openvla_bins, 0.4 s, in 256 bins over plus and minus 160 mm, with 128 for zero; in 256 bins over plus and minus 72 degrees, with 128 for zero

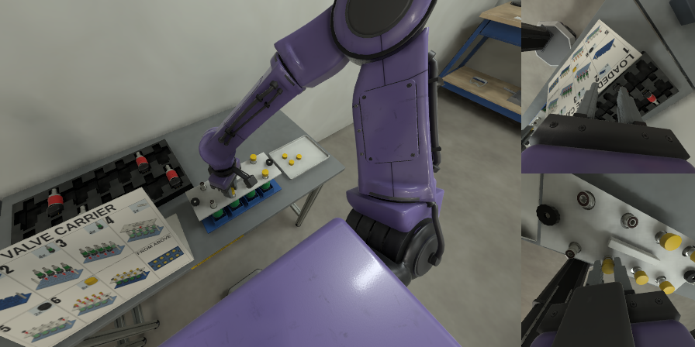R -98 54 593, 0 56 83, 38 -77 52, 23. L -576 152 305, 0 56 83, -92 -32 22, 36. Base. Head -33 56. Camera 668, 0 -56 -83

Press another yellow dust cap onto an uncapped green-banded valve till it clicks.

130 124 126 128 128 128 89 128 128 128 128 128 128 98 128 128 128 128 128
